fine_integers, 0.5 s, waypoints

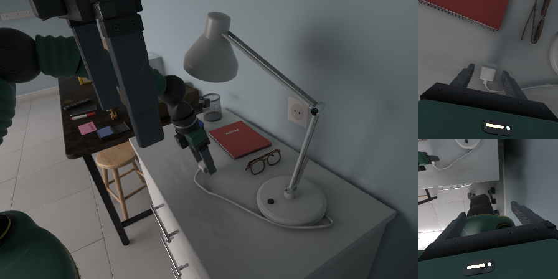R 353 -145 399, 0 0 -100, 0 -100 0, 110. L 604 141 39, 22 -1 -97, -8 -100 0, 68. Base. Camera 289 -412 508, 45 73 -52, 80 -58 -12
35342,-14508,39857,31412,2,-35,11000,60365,14094,3944,31137,-1230,3518,6810,0,0,0

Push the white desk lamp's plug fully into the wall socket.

35254,-14505,39885,31410,1,-47,11000,60619,14147,3393,31134,-1229,3554,2810,13,0,-1
